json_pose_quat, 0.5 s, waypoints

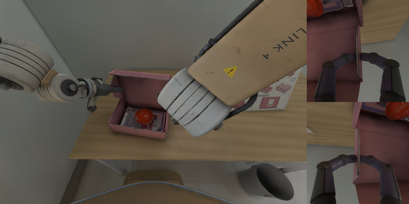R 426 -65 181, 77 2 -64, -3 100 -1, 0, tips 0 -10 130, 0 5 131. L 466 172 181, 73 -24 -64, 32 95 0, 0, tips 0 11 130, 0 -4 130. Base. Head 0 49. Camera 105 2 502, 65 0 -76, 0 -100 0
{"right": {"position": [0.426, -0.065, 0.181], "rotation": [0.424, -0.018, 0.905, 0.003], "gripper": 0.000, "thumb": [0.000, -0.010, 0.130], "index": [0.000, 0.005, 0.131]}, "left": {"position": [0.466, 0.172, 0.181], "rotation": [0.420, 0.145, 0.893, -0.067], "gripper": 0.000, "thumb": [0.000, 0.011, 0.130], "index": [0.000, -0.004, 0.130]}, "base": [0.000, 0.000, 0.000], "head": [0.001, 0.856]}

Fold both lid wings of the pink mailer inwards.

{"right": {"position": [0.425, -0.093, 0.185], "rotation": [0.403, -0.239, 0.878, 0.099], "gripper": 0.021, "thumb": [0.000, -0.024, 0.129], "index": [0.000, 0.022, 0.130]}, "left": {"position": [0.476, 0.193, 0.182], "rotation": [0.391, 0.350, 0.838, -0.151], "gripper": 0.022, "thumb": [0.000, 0.025, 0.130], "index": [0.000, -0.021, 0.130]}, "head": [0.002, 0.856]}
